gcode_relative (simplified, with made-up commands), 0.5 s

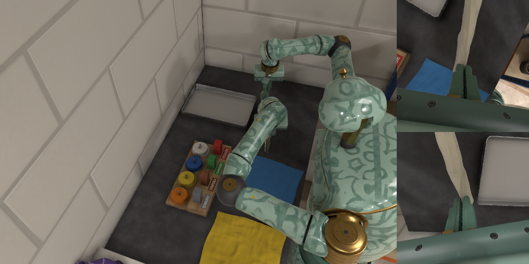R 376 -418 959, 0 -5 -100, 98 19 0, 2. L 335 -209 961, 1 -42 -91, -98 -18 7, 2. Base. Camera 310 679 1987, 21 -61 -77, -96 -26 -5

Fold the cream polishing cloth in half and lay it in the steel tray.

T1 G91 G1 X70.8 Y26.2 Z3.7 A-2.8 B-0.7 C16.0 S0.0
T2 G91 G1 X17.2 Y4.7 Z3.0 A-0.9 B3.7 C15.8 S0.0
